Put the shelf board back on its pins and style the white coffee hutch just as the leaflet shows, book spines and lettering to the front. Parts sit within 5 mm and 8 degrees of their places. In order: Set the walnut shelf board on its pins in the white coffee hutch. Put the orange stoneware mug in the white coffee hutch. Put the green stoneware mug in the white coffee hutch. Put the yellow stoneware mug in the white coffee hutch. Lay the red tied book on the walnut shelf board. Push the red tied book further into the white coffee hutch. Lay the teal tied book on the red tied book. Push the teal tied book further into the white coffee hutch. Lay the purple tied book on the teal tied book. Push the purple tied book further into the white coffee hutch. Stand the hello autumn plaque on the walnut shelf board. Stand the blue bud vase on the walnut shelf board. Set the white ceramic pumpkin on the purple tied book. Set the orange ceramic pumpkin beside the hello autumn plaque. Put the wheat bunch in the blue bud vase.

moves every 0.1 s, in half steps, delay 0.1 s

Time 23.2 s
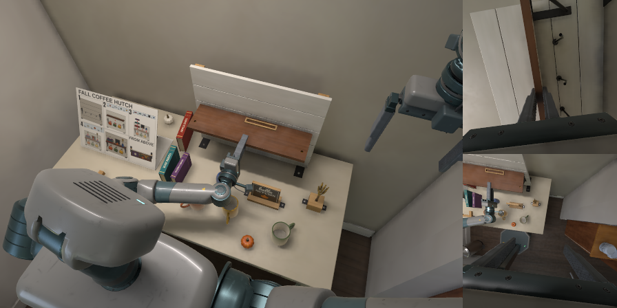C555 R586625333500600500593500464128e593574249 L512737431535500594500600500016e403731368

hold
hold
R497498498500500500468 L498498496
R492510490499502504500 L495500489
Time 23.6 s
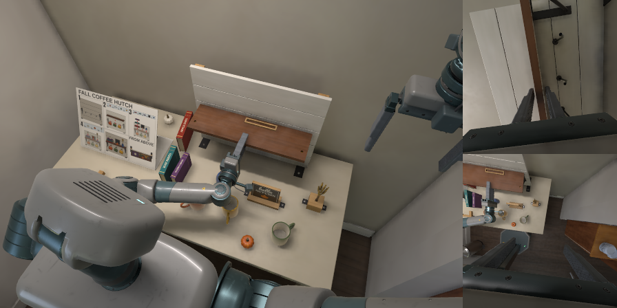C555 R586625333500600500593500464128e593574249 L512737432535500594500600500030e403731368

R488526482498502511500 L490500479
R477558467495506521500 L482500459
R466584455492510533500 L475500441501500498500
R451604444489514544500 L463500431503504495500e458516476
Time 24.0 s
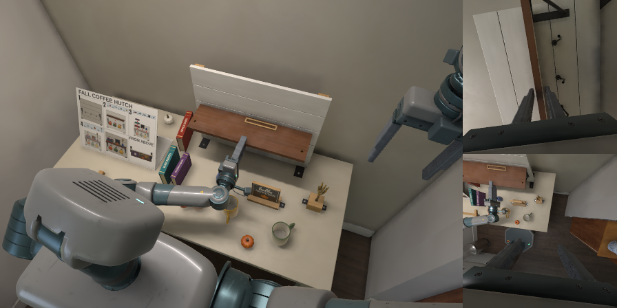C555 R583632329491600498592508462096e596578247 L510738427535500594500600500030e402732367

R438610442489518551500 L448500430506510492540e430508481
R421608445490522556500 L422498444510524485540e384490493
R408598454492526560500 L397498458513534477540e344468504
R400582465491528562500 L381494479515544479540
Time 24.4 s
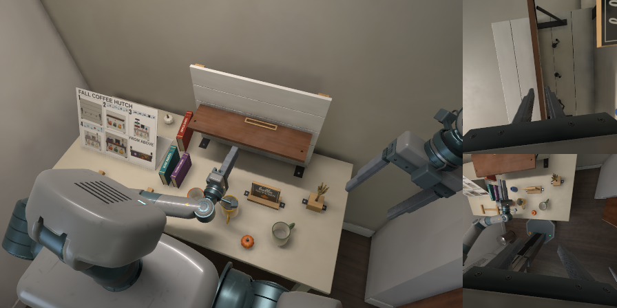C555 R572653319459591496580534450096e607598240 L499738415543494590507600504030e389734363

R399568477491530562500 L376490492515548481540
R405550490489532558500 L380488505514548490540
R412538500489532555500 L386490514511544495540e361392525
R418526509487532554500e500694490 L389488520509542501534e378384525
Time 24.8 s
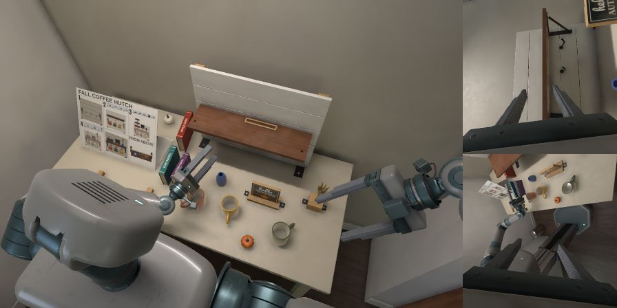C555 R554665316427569503550556435096e615631232 L477736414566481573519598508070e357721366

R420518518486534556500e485680487 L383492526504542508500e386376521
R421512526482538558500e474646482 L373494529503540514500e393370514
R425506535477538557500e470616480 L366496532499538519500
R435502545473538557500e472588481 L367500527495536521500
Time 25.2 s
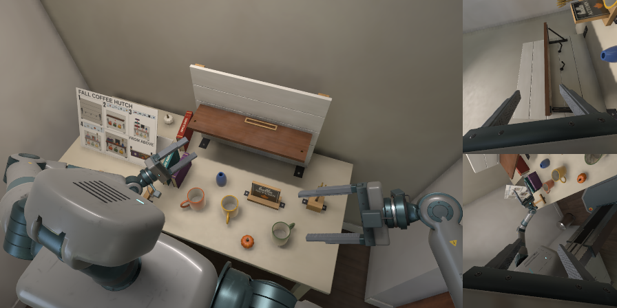C555 R540669321410540517512561422096e613664229 L456735420583484553515599507104e335698370

R446500553470538554500 L374504525494532523500
R455502559465536554500 L393508518494526520500
R462506566462534552500 L423506513494518515500
R468512570458534551500 L452502506496510509500
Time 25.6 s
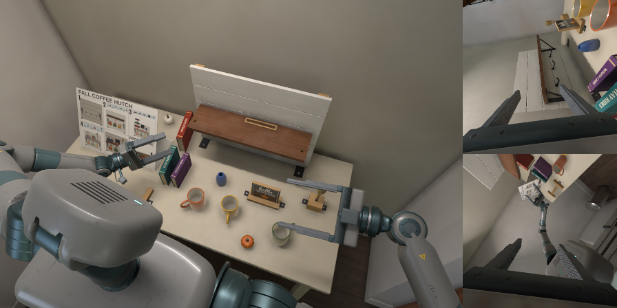C555 R530669331406512533474541413096e608679227 L434736425593497536503600502104e322678369

R473518574456532550500
R475524575453530547500
R475532578449526545500
R477540579446524543500 L500498500
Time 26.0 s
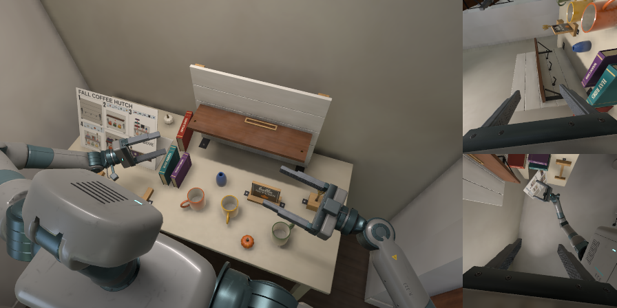C555 R525673345414494550450503414096e606686229 L429737425594500534500600500104e320674369

R476550581444522542500
R473558578443520541500
R469566576441518537500
R467572572439516536500
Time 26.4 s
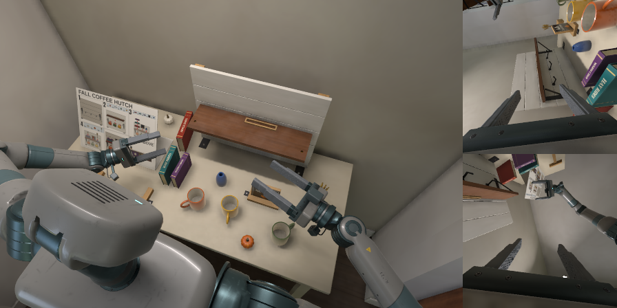C555 R520682360423491563445459427096e606692238 L429737426594500534500600500104e320674369

R465576568440514531500
R464578563441512530500 L499498497
R464578555443510526500
R463578550445510523500
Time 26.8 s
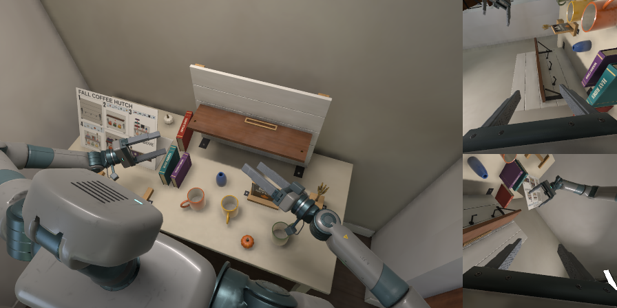C555 R513696373430500571453424454096e609692253 L429737426594500534500600500104e320674369

R457584548442510521500e509466613
R449592545436510522500e502468623
R442600542432510521500e491472632
R438604540430512520500e482476636
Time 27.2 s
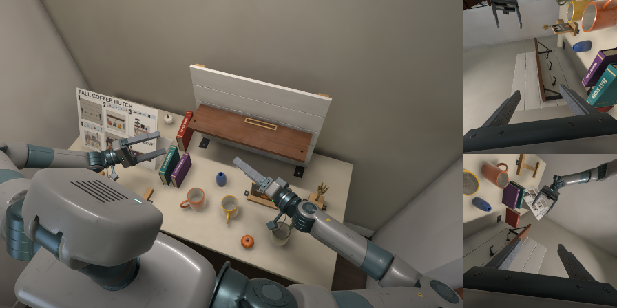C555 R505712382433516572466407489096e610687273 L429737425594500534500600500104e320674369

R436602533428514516500e470480635
R435602528428514513500e461482634
R434598522429516512500e452482632
R434596515428518509500
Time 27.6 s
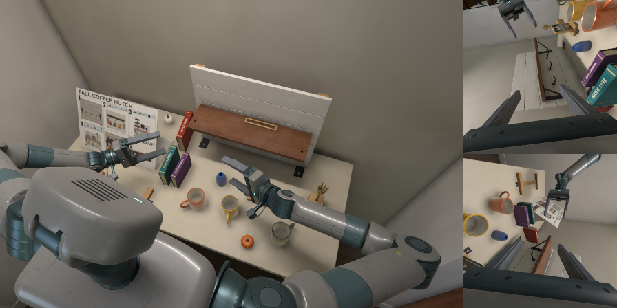C555 R493731389436539566478408534096e606685296 L429737426594500534500600500104e320673369

R436590509429522504500
R439586504431522501500
R442580499431526498500
R445572496431528494500
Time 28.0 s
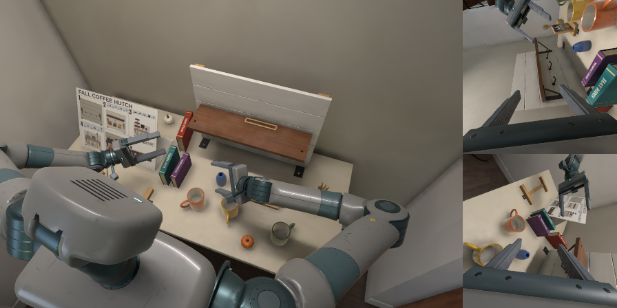C555 R481748392442563551490432572096e595682319 L429737426594500534500600500104e320673369

R449562489434530491500
R453554487436532487500
R459544482438534484500
R463534479442536479500
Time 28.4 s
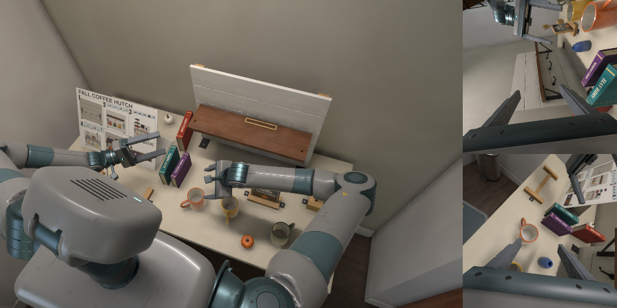C555 R472760391453583530504468595096e580679338 L429737426594500534500600500104e320673369

R466532479449532479500
R468534483459528482500
R476534489475518487500
R486530493487510494500e458510519
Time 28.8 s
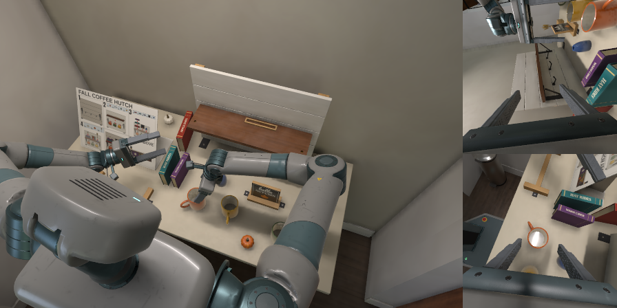C555 R465767388468594510522497598096e564677350 L429737426594500534500600500104e320673369

R493520495495504497500e476506510
hold
hold
hold
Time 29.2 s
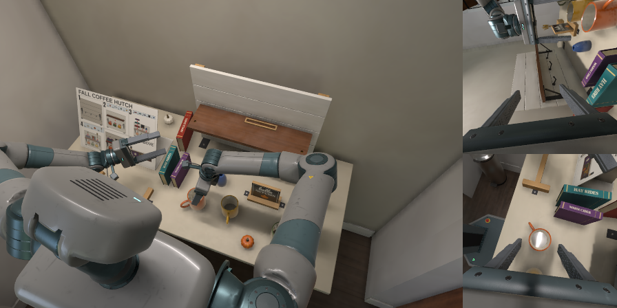C555 R463771388470595507524500597096e558678353 L429737426594500534500600500104e320673369

hold
hold
L505498496
R502496497 L507498497
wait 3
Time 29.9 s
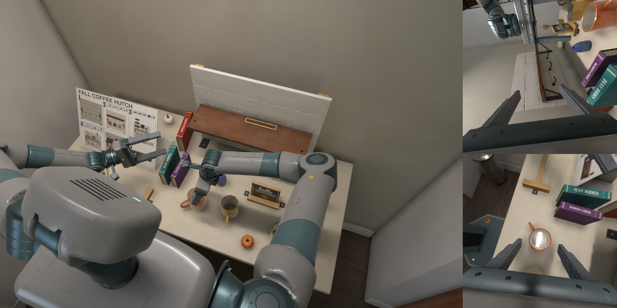C555 R464770388470595507524500597096e558678353 L430737426594500534500600500104e320674369

R499506497
R498518496
R494534498
R488548499
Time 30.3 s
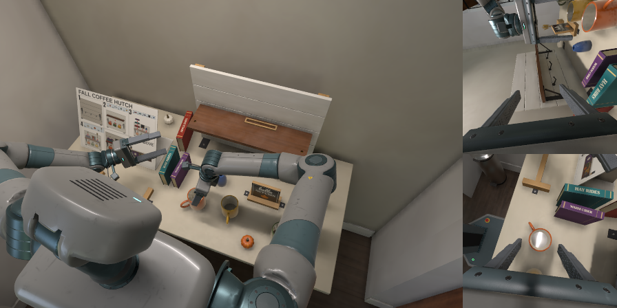C555 R463772388470595507524500597096e558679353 L430737426594500534500600500104e320674369

R484556501
R483558500502502501500
R484550501
R487540501
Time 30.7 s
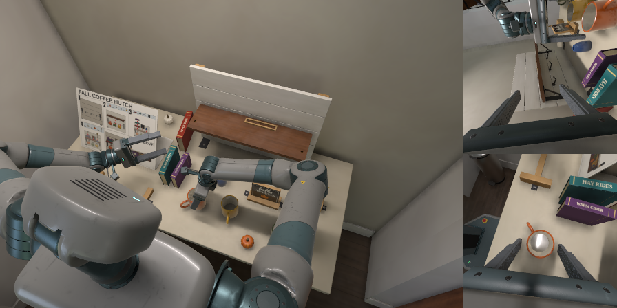C555 R460783388470595507525500597096e554686352 L430737426594500534500600500104e320674369

R492528502
R496518499
hold
hold
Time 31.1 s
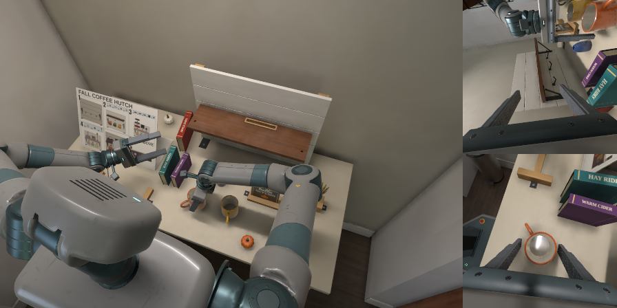C555 R459788389470595508525500597096e550691351 L430737426594500534500600500104e320674369

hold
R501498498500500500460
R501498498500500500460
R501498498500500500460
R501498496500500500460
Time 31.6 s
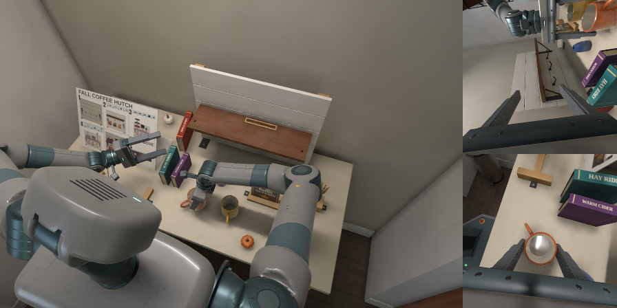C555 R459788389470595508525500597070e550691351 L430737426594500534500600500104e320674369

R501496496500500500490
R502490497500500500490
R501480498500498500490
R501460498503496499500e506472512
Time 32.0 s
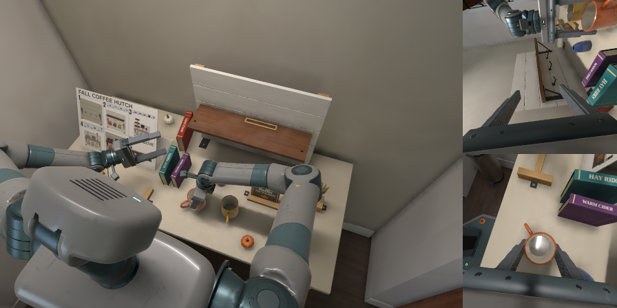C555 R459788389470595508525500597070e550691351 L430737426594500534500600500104e320674369

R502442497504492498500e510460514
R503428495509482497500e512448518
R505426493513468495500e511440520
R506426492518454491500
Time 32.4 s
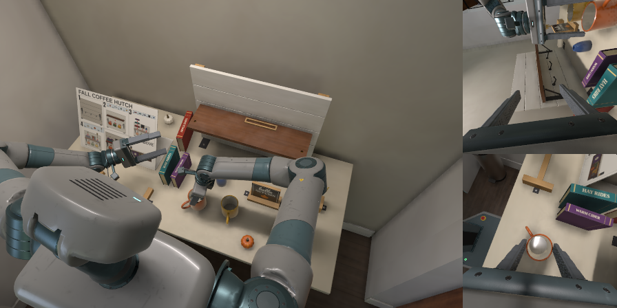C555 R459777388471595509517496598071e552684353 L430737426594500534500600500104e320674369

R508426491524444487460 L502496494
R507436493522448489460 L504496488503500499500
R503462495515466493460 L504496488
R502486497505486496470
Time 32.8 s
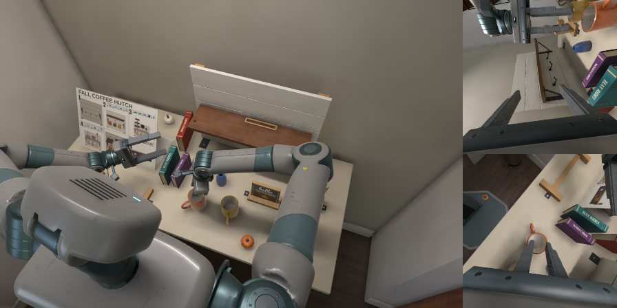C555 R460765388474596514485482597020e554671357 L430737425594500534500600501104e320674369

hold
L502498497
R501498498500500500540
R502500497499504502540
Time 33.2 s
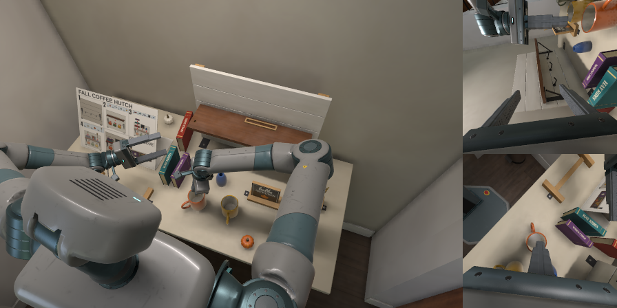C555 R460764388475596514482482597000e554670358 L430737424594499534500600501104e320674368

R505502496496508502540
R509510497491518506540
R516516499485530507540
R519522496482540509518 L501498498
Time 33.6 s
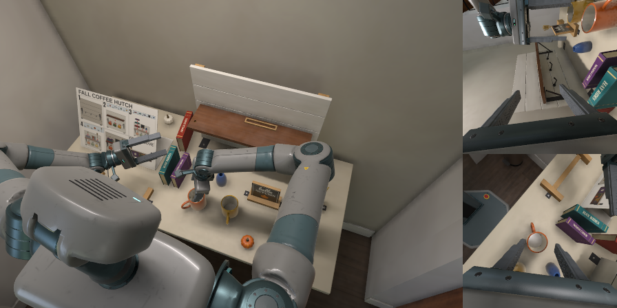C555 R461766388474596512489485598089e555671357 L430737424594499534500600501104e320674368

R522522496479544510500
R519520496482538509500
R514512497485528507500
R508506498492516504500
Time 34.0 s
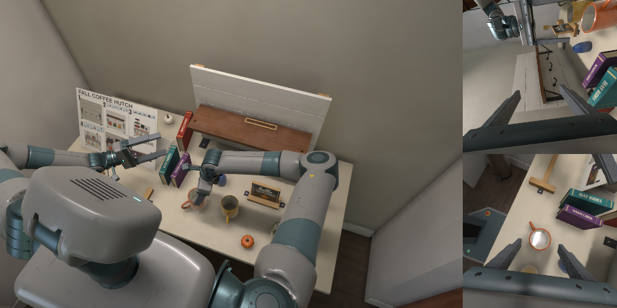C555 R465770387470595507515497599096e559677353 L430737424594499534500600501104e320674368

hold
R499500497500502500500
R499498497
hold
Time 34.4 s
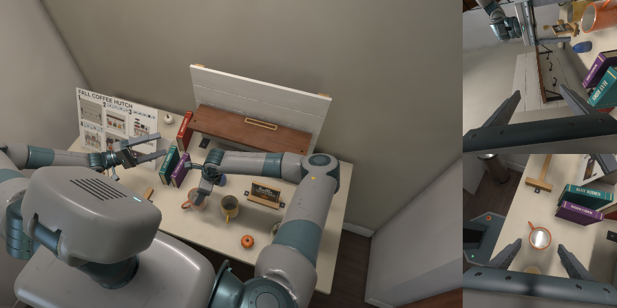C555 R465771387470595506520500598096e560678352 L430737424594499534500600501104e320674368

hold
R499502497
R497510498500498500500
R491526499
R486542500500496500500
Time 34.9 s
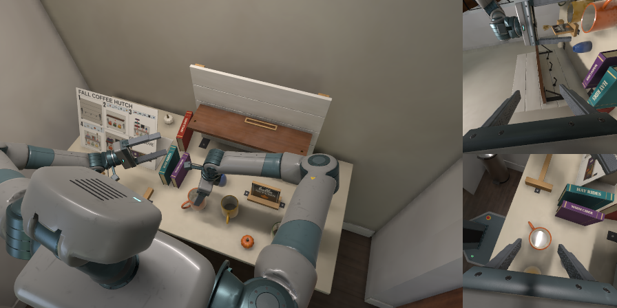C555 R465771387470595506520500598096e559679352 L430737424594499534500600501104e320674368

R480554501
R480558501e464534502
R481554499
R487544501
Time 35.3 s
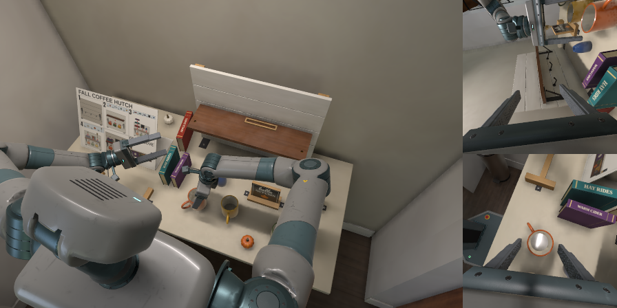C555 R461781388470595505518500598096e554685352 L430737424594499534500600501104e320674368

R490532500
R496522499
R497510498
hold
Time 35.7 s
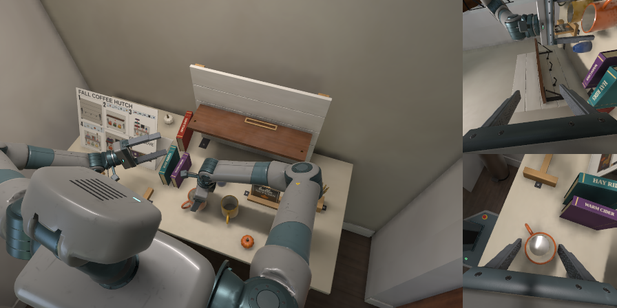C555 R459788388470595505518500598096e550689352 L430737424594499534500600501104e320674368

hold
R499498497500500500460
R501498498500500500460
R501498498500500500460
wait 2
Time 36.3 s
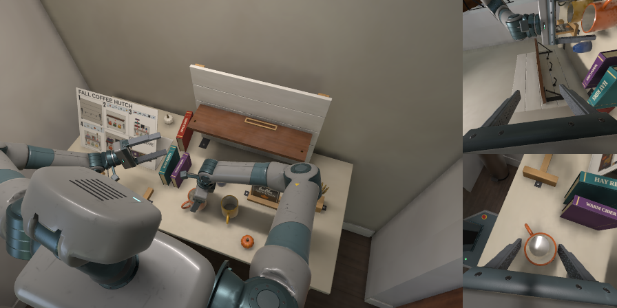C555 R459788388470595505518500598096e550689352 L430737424594499534500600501104e320674368

R501498498500500500460
R499498497500500500490
R499494497502500501490
R499486497502500501490
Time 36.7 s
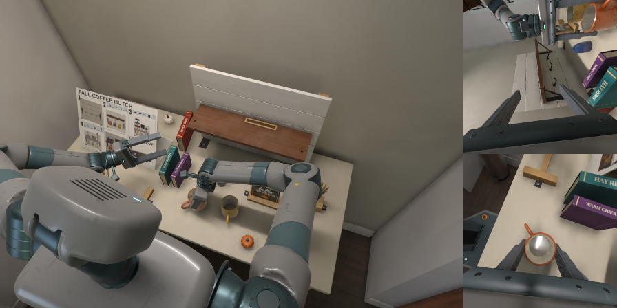C555 R459788388470595505518500598070e550689352 L430737424594499534500600501104e320674368

R501468498502498501500
R503450499501496498500
R507434500505488496500
R511424505511476495500
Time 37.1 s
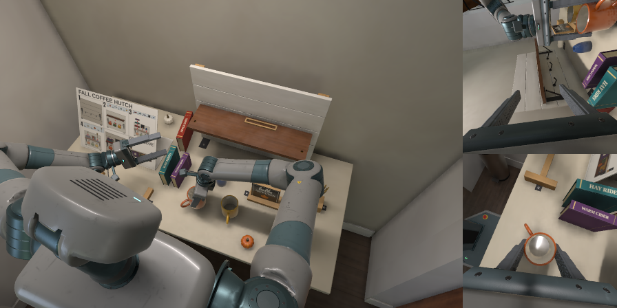C555 R459782388470595506516499599070e551687353 L430737424594499534500600501104e320674368

R516418509517462493500e511428522
R520418514522450489500e510416524
R522420518525444488500
R522424520526440487500
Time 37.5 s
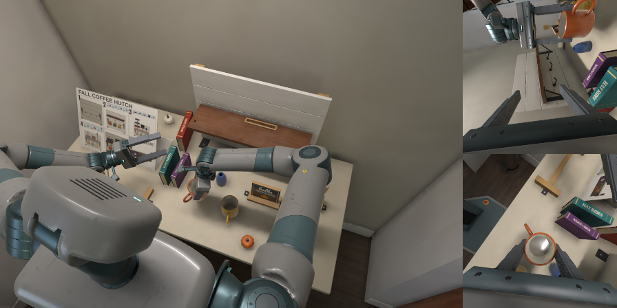C555 R462768391474596510491487599070e554675356 L430737424594499534500600501104e320674368

R523428523526438487500 L507498490503498499500
R523430523526438487500 L516502477508494496500
R522434525526438487500 L533508452518486491500
R522434528526438487500 L550514428531478487500
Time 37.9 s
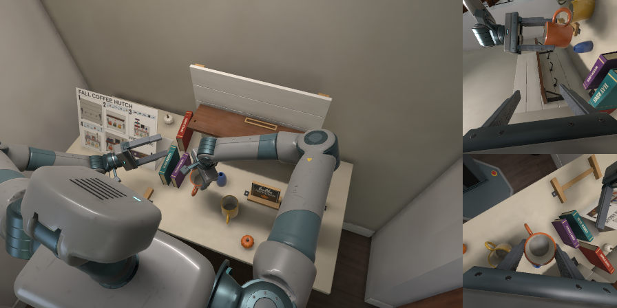C555 R466755395477596516452474584070e556660359 L432737422593497536502600504104e320675368

R523436530525440488500 L564518411540468488500
R523436533527442489500e514436497 L570520405544462489500
R524438536527446489500 L579518411547456496500
R524436536527448489500 L587512424549452502500
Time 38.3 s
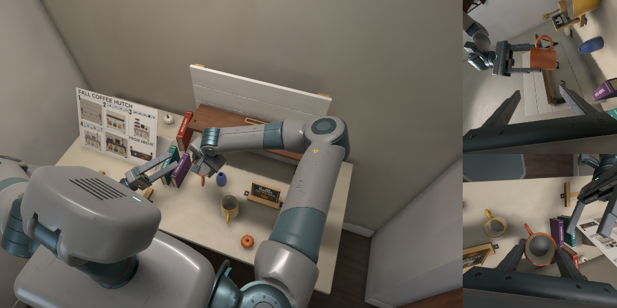C555 R470744402477595523423468555070e558648359 L443741406584479550506595529104e325692364

R520444531523454491500 L591502446545454509500e588626468
R515456525517466493500 L589492474538462512500
R510472514511480495500 L577486497526474511500
R504484508 L554486510514486507500
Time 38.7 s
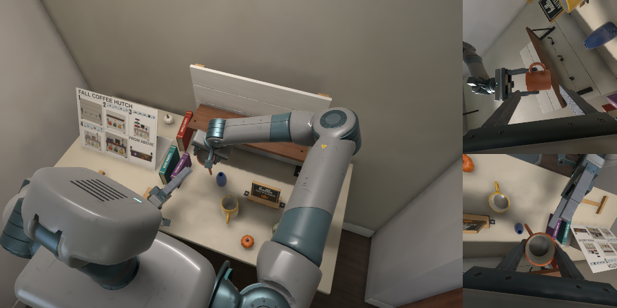C555 R473735407476592529410467528070e561639357 L459741398570467564491584553104e340715357

L531488512507494505500
L513492506
hold
hold
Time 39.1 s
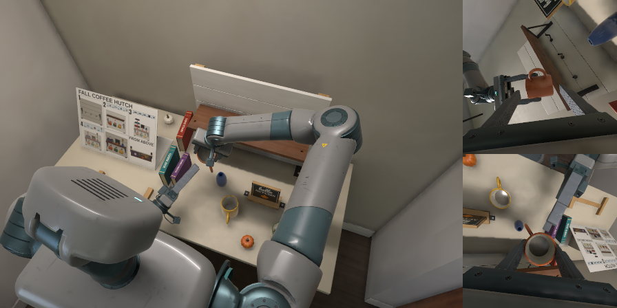C555 R473734408476592530409468525070e561637357 L465740400567466566486581557104e346720357

R502498497500498500500
R502498497
hold
hold
L509494504501498498500
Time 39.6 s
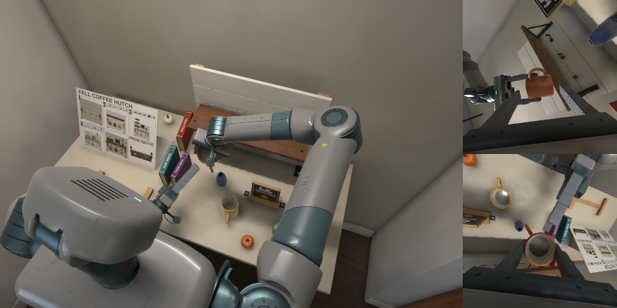C555 R474734408475592529409468525070e561637357 L465740400568466565486581557104e346720358

L518490512
L532484527
R502496497 L540478537
L543476540
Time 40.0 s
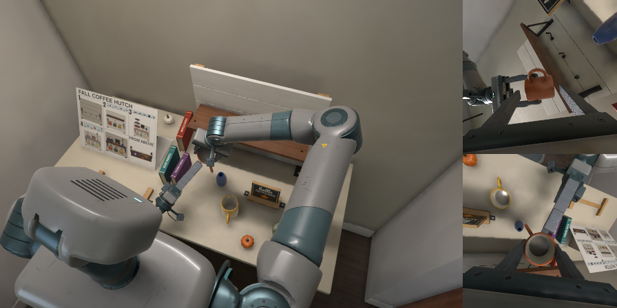C555 R474734408475592529409468525070e561637357 L469738403567465566486581557104e348721359

L541476536
L531482526
L520486516
L510494507e513498514
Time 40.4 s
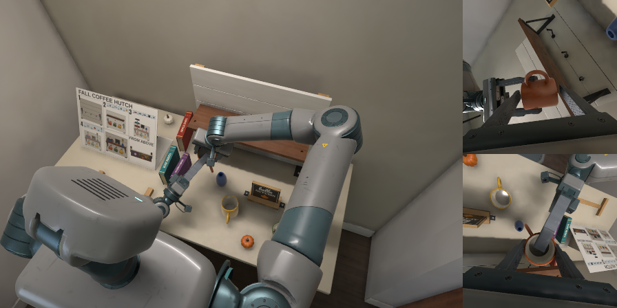C555 R474734408475592529409468525070e562637357 L475734410567465566486581557104e353721362

hold
hold
L501498498500500500500
L502496497500500500460
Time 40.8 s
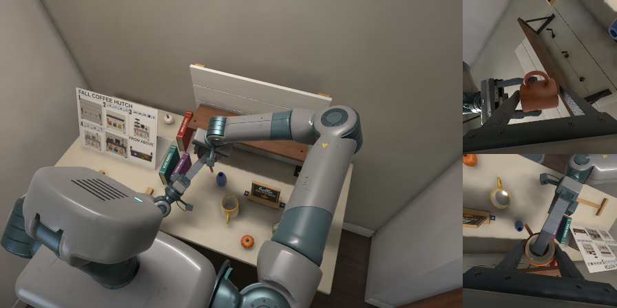C555 R474734408475592529409468525070e561637357 L476734411567465566486581557104e354721364

L502496497500500500460
L502498497500500500460
L501498498500500500490
L499498497500500500490
R501496496502500501500 L499498497500500500490
hold
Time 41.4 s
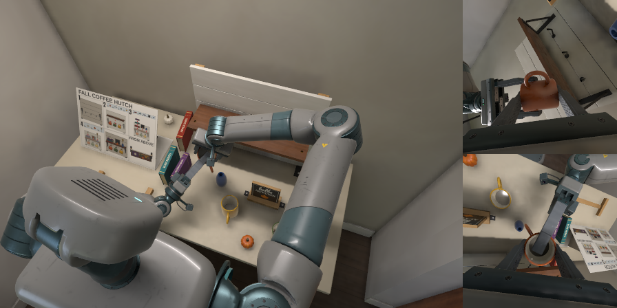C555 R474734408475592529409468525070e561637357 L476734411567465566486581557080e354721364

hold
hold
hold
hold
R502498497500500500526
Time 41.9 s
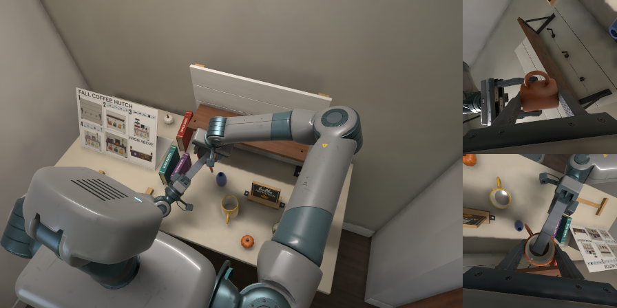C555 R474734408475592530409468525070e562637357 L476734411567465566486581557080e354721364

hold
hold
hold
R501496496
R502492494
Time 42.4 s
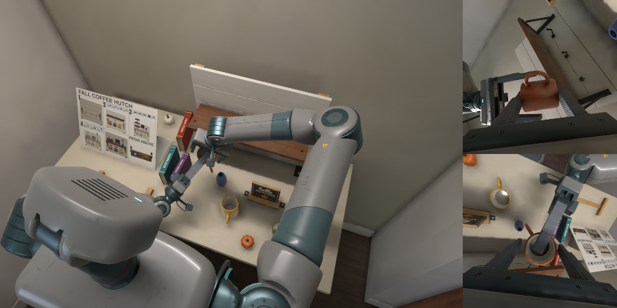C555 R474734408475592530409468525096e562637357 L476734411567465566486581556080e354721364

R507478490
R513458485
R523442474499504502500e521454483 L501498498497498498500
R534432465496508502500e535446473 L500502500493496493500
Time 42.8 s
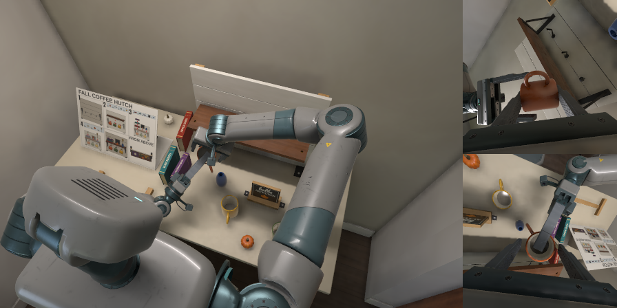C555 R475729406475592530409468525096e563635356 L476734411567465566486581556080e354721364

R554444450489520502500 L498510503483494486500
R575466437483534503500 L497520508471490475500
R593494426478546504500 L495526511461486468500
R603516418474556502500 L494530513454484461500
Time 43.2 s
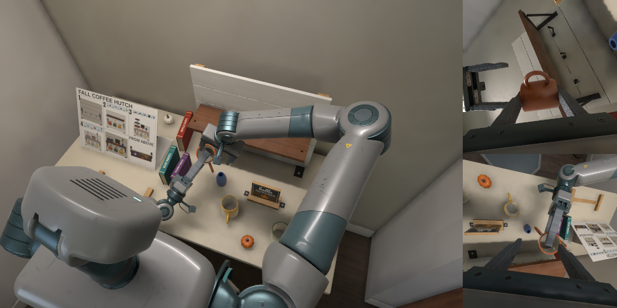C555 R485721397478594527414468541096e572626350 L475737412560468573494589544080e356724361

R608532414474560502500e572510445 L493534514452484457500
R608542414476562500500e567518445 L490534515453484453500
R606552417476560500500e566526443 L493534514454486451500
R602560420477558499500 L493534514454486451500
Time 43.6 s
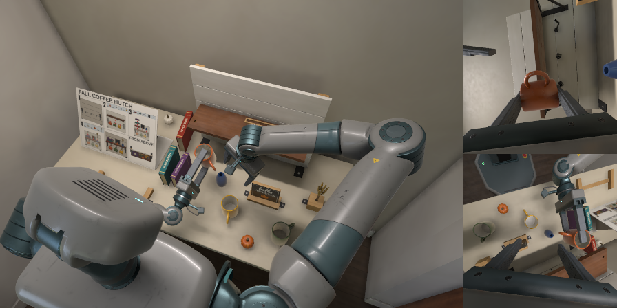C555 R505727382485597519437476574096e585628339 L474743415544479587517597516080e362731355

R599568423478556497500 L493532517455486449500e531520480
R596574425481556496500 L493534517455488449500
R593578428483554496500 L495534518455488449500
R590584429485554494500 L496536519454488451500
